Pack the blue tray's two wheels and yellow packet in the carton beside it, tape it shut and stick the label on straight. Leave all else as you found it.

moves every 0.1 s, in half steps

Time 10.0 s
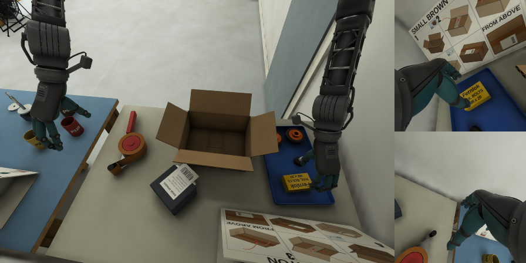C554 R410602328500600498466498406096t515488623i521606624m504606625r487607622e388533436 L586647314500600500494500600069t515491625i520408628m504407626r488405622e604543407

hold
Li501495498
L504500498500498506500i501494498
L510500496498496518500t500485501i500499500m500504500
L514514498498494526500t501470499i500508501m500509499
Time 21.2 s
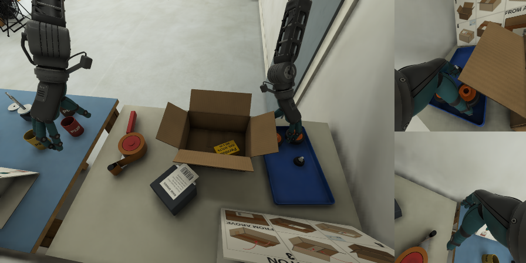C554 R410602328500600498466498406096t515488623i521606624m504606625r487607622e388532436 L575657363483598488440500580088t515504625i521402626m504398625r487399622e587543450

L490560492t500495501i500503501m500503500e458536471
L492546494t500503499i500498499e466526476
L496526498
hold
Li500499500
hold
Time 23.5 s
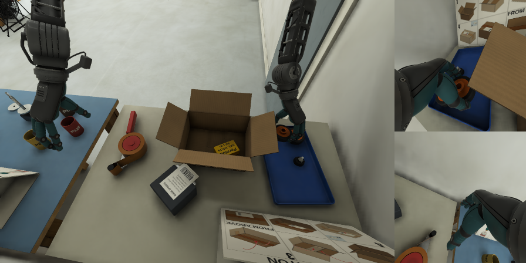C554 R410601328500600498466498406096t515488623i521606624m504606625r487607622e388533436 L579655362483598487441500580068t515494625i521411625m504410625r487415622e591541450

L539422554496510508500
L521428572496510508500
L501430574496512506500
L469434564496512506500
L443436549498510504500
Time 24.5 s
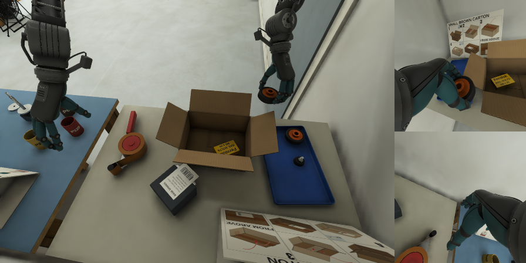C554 R410602328500600498466498406096t515488623i521606624m504606625r487607622e388533436 L558621381475596487455500589069t515494625i521411625m504410625r487415622e598518469

L400480469502504498500
L400484465502504498500
L400486463502504498500
L401486461502504498500e440560479
L403488459502506498500e438558473
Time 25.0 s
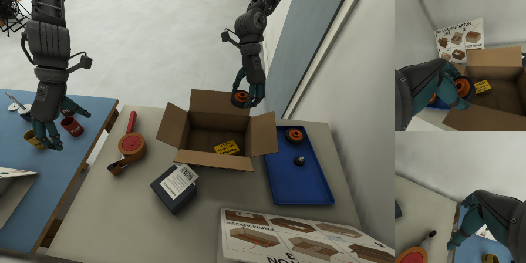C554 R410602328500600498466498406096t515488623i521606624m504606625r487607622e388533436 L532616372477597490458500591069t515494625i521411625m504410625r487415622e584533465

L403490457500506498500e430556471
L401490455500504498500e422554467
L401492455500502498500e418550463
L403494455502504498500e417544459
L407500457502504496500e435544445
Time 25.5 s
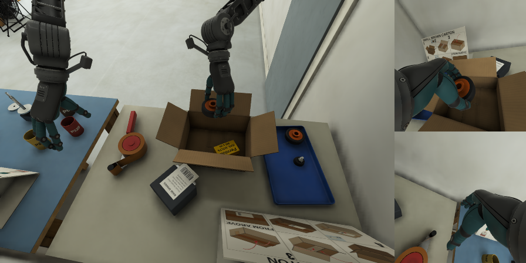C554 R410602328500600498466498406096t515488623i521606624m504606625r487607622e388533436 L506614360479597491462500592069t515494625i521411625m504410625r487415622e564547456

L415506461e465544424
L440516471500502498500e487536428
L466524482e491522454
L484518492
hold
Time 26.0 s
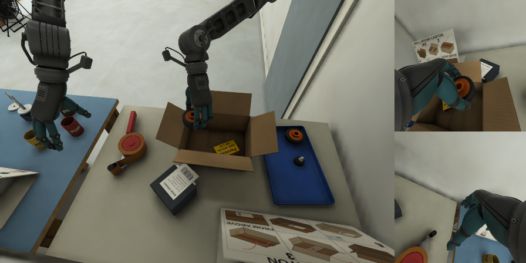C554 R410602328500600498466498406096t515488623i521606624m504606625r487607622e388533436 L492618353481598492463500593069t515494625i521411625m504410625r487415622e558554442

hold
hold
L502520500
L502544500t502483499i498512500m501505499
L502566500500498500500
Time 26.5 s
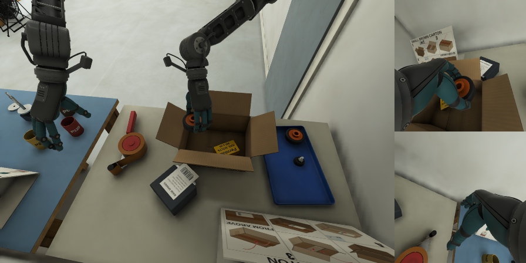C554 R410602328500600498466498406096t515488623i521606624m504606625r487607622e388533436 L492623353480598492463500593068t515494625i521411625m504410625r487415622e557555441

L500578498
L500586498500498500500
L502588500e486510466
L500588500e483510460
L500588500e477510458
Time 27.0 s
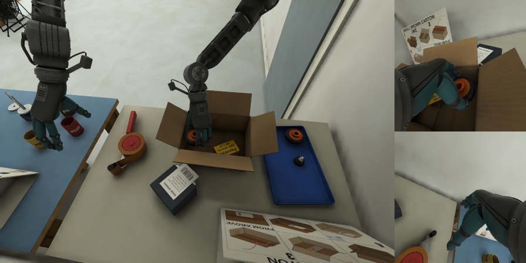C554 R410602328500600498466498406096t515488623i521606624m504606625r487607622e388532436 L492648353481598492462500592068t516494625i520410625m504410625r487415622e553557434

L500584500e473510458
L500574500t500484499i500512500e473508458
L500556500e478506464
L500538500e484504474
L502520500
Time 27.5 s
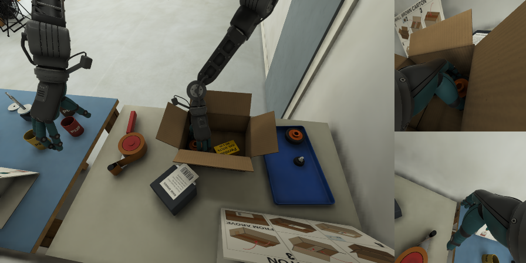C554 R410602328500600498466498406096t515488623i521606624m504606625r487607622e388532436 L492664353481598492462500592069t516494625i521411625m504410625r487415622e547559424

L500506500
hold
hold
L500500500t500488500i500509500m500504500
L500502500t500496500i500503500m500501500
Lt500501500i500499500m500499500r500499500
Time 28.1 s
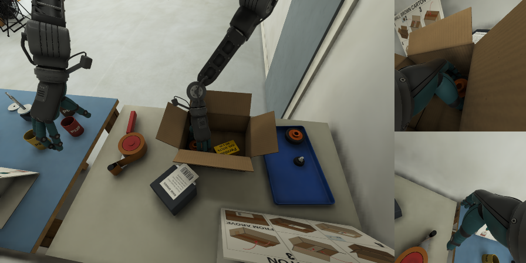C554 R410602328500600498466498406096t515488623i521606624m504606625r487607622e388532436 L492664353481598492462500592070t515495625i521410625m504409625r487415622e547559423

Lt500503500i500497500m500497500r500496500
Lt500505500i500495500m500495500r500494500
L500498500t500512500i500489500m500489500r500487500
L500476500t500510500i500492500m500493500r500488500
L502448500t500505500
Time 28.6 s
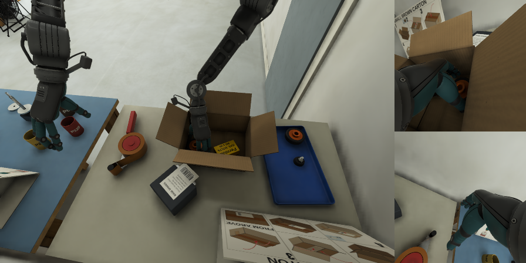C554 R410602328500600498466498406096t515488623i521606624m504606625r487607622e388532436 L492662352481598492462500592092t515507625i521399625m504400625r487402622e547559424

L502422502i500501500
L500406500
L498396500e529490546
L500394500e527490540
L500392500e520488536
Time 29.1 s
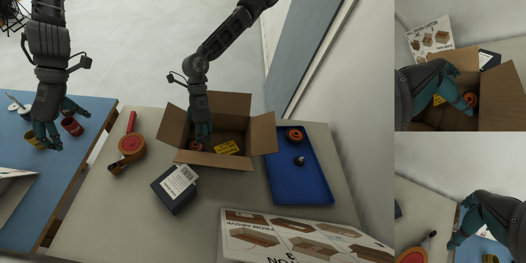C554 R410602328500600498466498406096t515488623i521606624m504606625r487607622e388533436 L492635353480598492462500592092t515507625i521400625m504400625r487399622e555556437

L498392500e514488532
L498392500e508490526
L500394500e504492522
L500396500e500492518
L500400500e494494514
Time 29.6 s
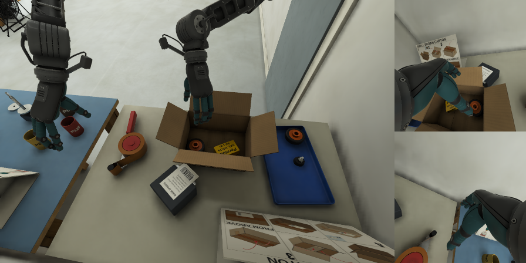C554 R410602328500600498466498406096t515488623i521606624m504606625r487607622e388533436 L492606353480598492462500592092t515507625i521400625m504400625r487399622e557553444

L500416500e492496510
L500438500e490498506
L500466500e492498502
Le496500500
hold
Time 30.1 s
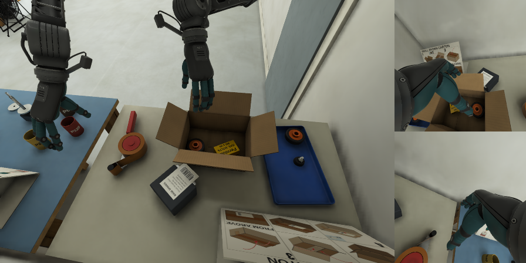C554 R410602328500600498466498406096t515488623i521606624m504606625r487607622e388533436 L492595353481598492462500592092t515507625i521400625m504400625r487399622e556553446

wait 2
L502502498
L508502492496500498500
L516506482492500498500e506498500
L524508472488500496500e508496504
L532510466484500496500e512496504
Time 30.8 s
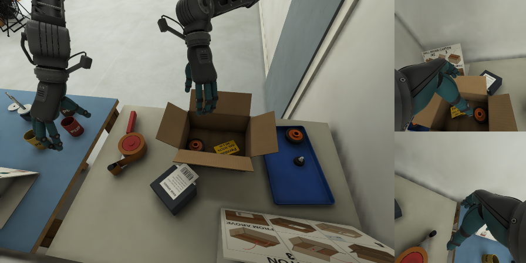C554 R410601328500600498466498406096t515488623i521606624m504606625r487607622e388532436 L494596350482598488462504592092t515507625i521400625m504400625r487399622e557552446

L541512459478502494500e516498506
L549512453476506492500e520496508
L557512451474508490500e524494508
L561512451470510490500e526494508
L565512453470514488500e530494510
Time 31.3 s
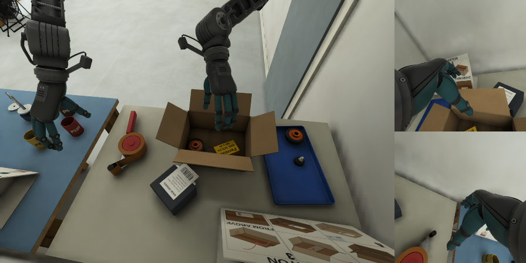C554 R410601328500600498466498406096t515488623i521606624m504606625r487607622e388532436 L507599337487594469467526591092t515507625i521400625m504400625r487399622e562551448

L569510455470520486500e530492510
L571510459472524484500e532490510
L572516471474528482500e534488510
L572518479478532480500e536486510
L572522489484536480500e536486510
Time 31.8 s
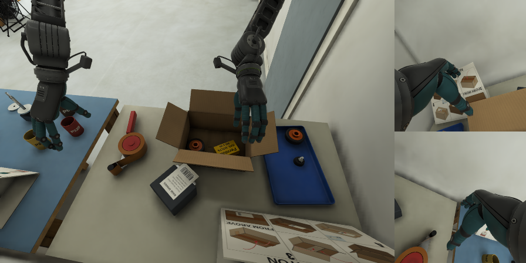C554 R410602328500600498466498406096t515488623i521606624m504606625r487607622e388532436 L528603326490584447496553585092t515507625i521400625m504400625r487399622e571549450

L574524499490540478500e536486510
L574530511494542478500e536484510
L576534523500542478500
L580540533508542478500e534482508
L583540543514540478500e540480503
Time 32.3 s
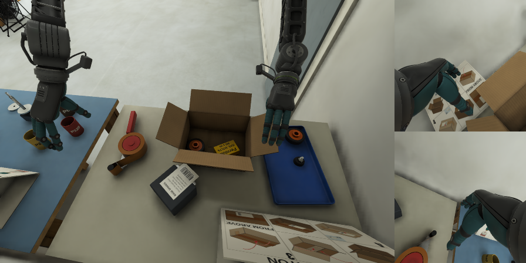C554 R410601328500600498466498406096t515488623i521606624m504606625r487607622e388533436 L548611330487585449537552577092t515507625i521400625m504400625r487399622e580545452

L589540551518538480500e540480503
L591538559524534480500e536480504
L593532561526532482500e532482504
L591528563528528482500e530482502
L589522563528524484500e528484502
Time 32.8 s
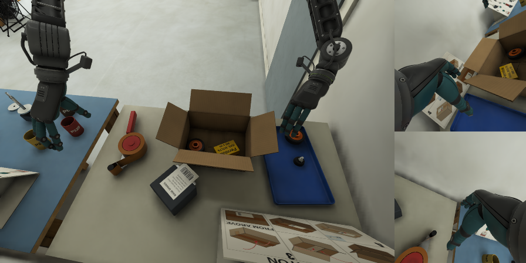C554 R410602328500600498466498406096t515488623i521606624m504606625r487607622e388533436 L572621347490595471568528568092t515507625i521400625m504400625r487399622e589540453

L585516561528520486500e524484502
L577510555526516488500e520486502
L567504551524512490500e518486502
L557502543520508492500e516488502
L544500533516506494500e512492500
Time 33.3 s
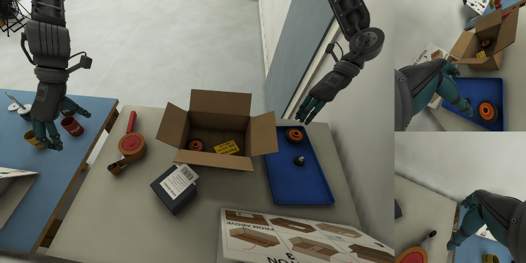C554 R410602328500600498466498406096t515488623i521606624m504606625r487607622e388533436 L591623361497600492578507562092t515507625i521400625m504400625r487399622e594536454

L530498524512504494500e508496500
L518498514508504496500e504496500
hold
L502500500
hold
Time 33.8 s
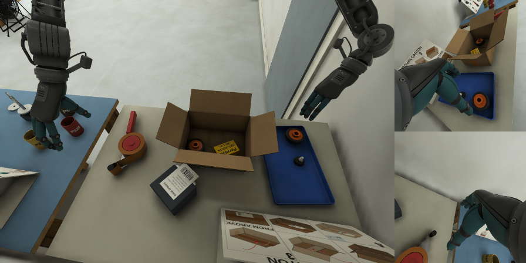C554 R410602328500600498466498406096t515488623i521606624m504606625r487607622e388532436 L597623366500600500580500560092t515507625i521400625m504400625r487399622e595535454

hold
L500518498m500501500
L500540498500498500500t500496501i500502501m500502501
L498558498t499500500i499500500m500501500
L498568500t500496501i500503500m500501500
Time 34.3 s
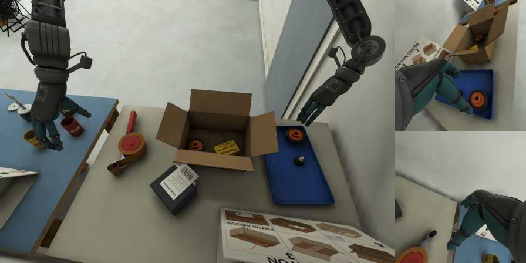C554 R410602328500600498466498406096t515488623i521606624m504606625r487607622e388532436 L597630366500600500580500561089t515505625i521401626m504401626r487399622e594538451

L500572500t500492502i500505501m500503500
L500568500t500485502i500508501m500504500
L500554500t500504498i500497499m500498500
L500538500t500509498
L500520500
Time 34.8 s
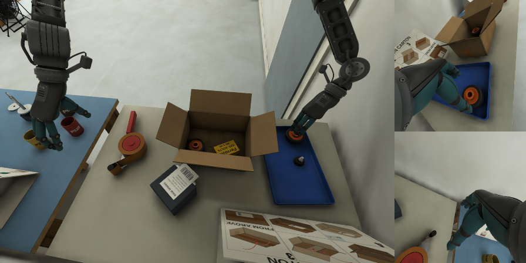C554 R410602328500600498466498406096t515488623i521606624m504606625r487607622e388532436 L596647366500600500580500560088t515504625i521401625m504401625r487399622e591544443

hold
hold
hold
L500524502
L500550502
L496566500
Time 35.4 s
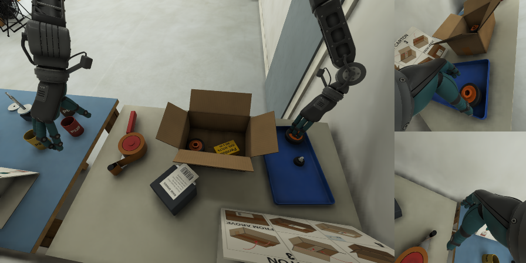C554 R410602328500600498466498406096t515488623i521606624m504606625r487607622e388532436 L596652366500600500580500560091t515506625i521401625m504400625r487399622e590547440

L500570500
L500562500
L500546500
L500524500
L500508500
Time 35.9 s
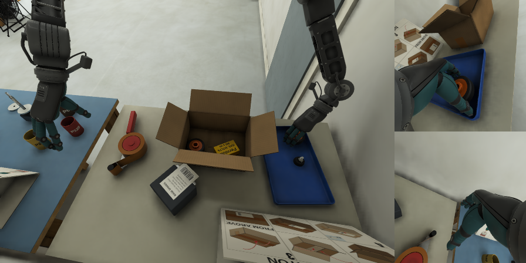C554 R410602328500600498466498406096t515488623i521606624m504606625r487607622e388532436 L596666366500600500580500560091t515506625i521401625m504400625r487399622e586552428

hold
L500498500500502500500
hold
hold
Lt500496500i500507500m500506500r500505500
Lt500490500i500513500m500512500r500511500
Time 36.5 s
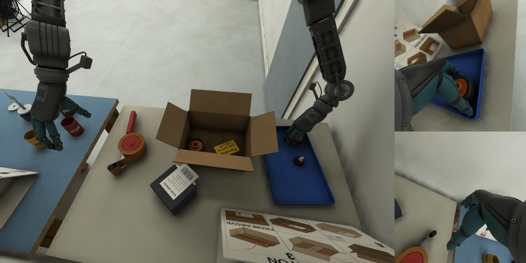C554 R410602328500600498466498406096t515488623i521606624m504606625r487607622e388532436 L596665366500600500580500560088t515505625i521403625m504401625r487401622e587552428

Lt500490499i500513500m500512500r500511500
Lt500491499i500505500m500505500r500510500
Lt500502500
Lt500495501i500504500m500502500r500505500
Lt500488501i500508500m500504500
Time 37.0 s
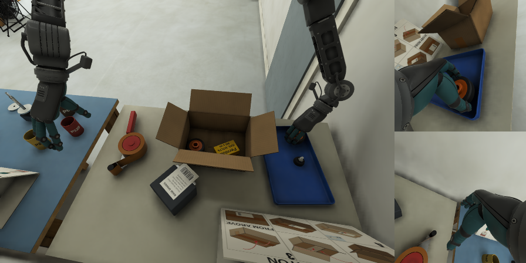C554 R410602328500600498466498406096t515488623i521606624m504606625r487607622e388532436 L596665366500600500580500560071t515498625i521413625m504411625r487415622e587552428

Lt500481500i500510500m500505499
Lt500483500
Lt500483500i499510500m500506500r500503500
hold
Lm500506500
Lm500506499
L500498500
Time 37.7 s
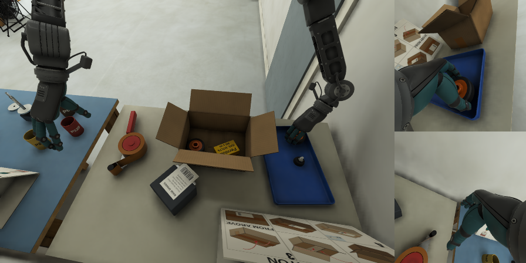C554 R410602328500600498466498406096t515488623i521606624m504606625r487607622e388532436 L596665366500600500580500560068t515496625i521414625m504412626r487417622e587552428

L500478500e498496522
L500452500
L494424500500504498500
L486406498500508496500
L474398496498512494500
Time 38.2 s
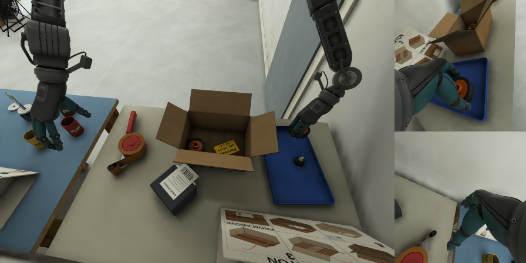C554 R410602328500600498466498406096t515488623i521606624m504606625r487607622e388533436 L595651366502600500582499558068t515496625i521414625m504412625r487417622e590546440

L462398496498516492500e521460558
L452402493498522492500e519464544
L446406489498526492500
L436416489498528494500
L424428491500526498500
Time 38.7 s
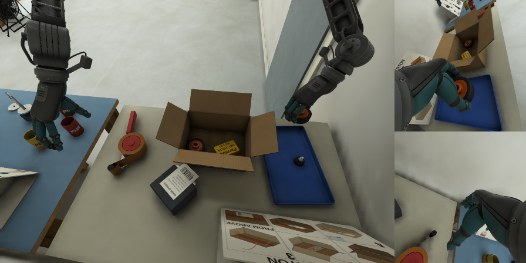C554 R410602328500600498466498406096t515488623i521606624m504606625r487607622e388532436 L584628364509600498590493542068t515496625i521414625m504412625r487417622e596537451

L410444495502522502500
L402460499502518504500
L396472501502514506500
L394480503502512506500
L394484503502510504500
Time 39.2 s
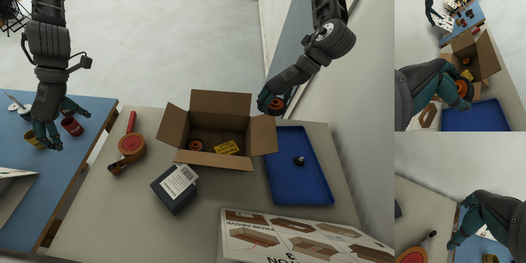C554 R410602328500600498466498406096t515488623i521606624m504606625r487607622e388532436 L556616363506600498597495525068t515496625i521414625m504412625r487417622e594539450

L394488505502510504500
L392492505502510506500
L394496505502510506500
L400504505502508506500
L410512505502506504500
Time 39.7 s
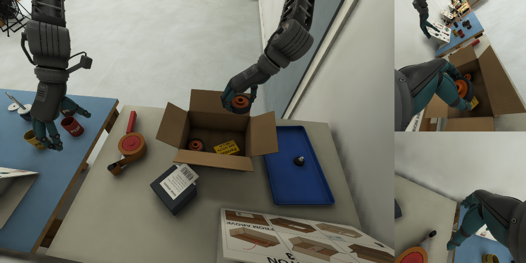C554 R410602328500600498466498406096t515488623i521606624m504606625r487607622e388532436 L528614365502600499599498516068t515496625i521414625m504412625r487417622e583547447

L434522505502504504500
L460526503500504502500
L484518502
L496506500
Lt499482499
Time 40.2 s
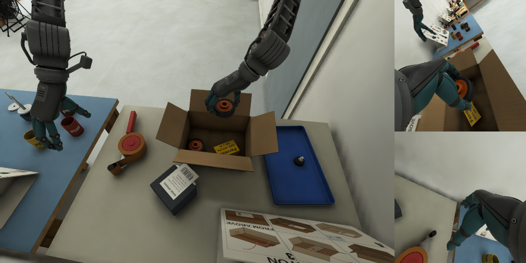C554 R410602328500600498466498406096t515488623i521606624m504606625r487607622e388532436 L518619365501600500599499513068t515496625i521414625m504412625r487417622e577550444

hold
L500502500
L498516500500508500500
L496534502500518502500
L496556504502526502500
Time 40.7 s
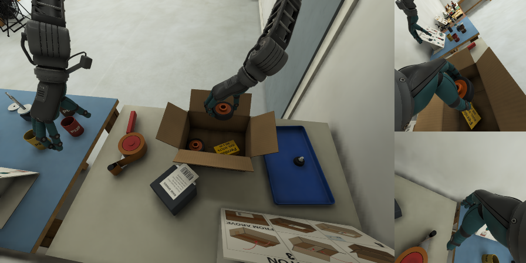C554 R410602328500600498466498406096t515488623i521606624m504606625r487607622e388532436 L518624366500600500600500505068t515496625i521414625m504412625r487417622e578551442

L496572506502528500500
L494584504500524500500
L496590504500518500500
L498594502500512500500
L500592500
